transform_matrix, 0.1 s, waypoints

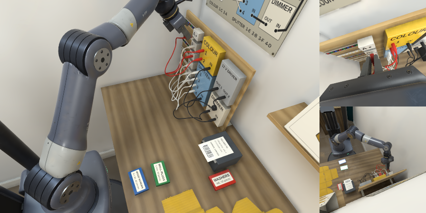R 625 382 336, 63 0 -78, 1 -100 1, 11. Base. Camera 267 -258 719, 24 61 -76, 94 -33 2
matrix: 0.776 0.008 0.631 0.625 0.013 -1.000 -0.004 0.382 0.631 0.012 -0.776 0.336; gripper: 0.011
base: 0.000 0.000 0.000

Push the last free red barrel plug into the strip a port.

matrix: 0.774 0.002 0.633 0.638 0.007 -1.000 -0.006 0.382 0.633 0.009 -0.774 0.335; gripper: 0.001
base: 0.000 0.000 -0.001
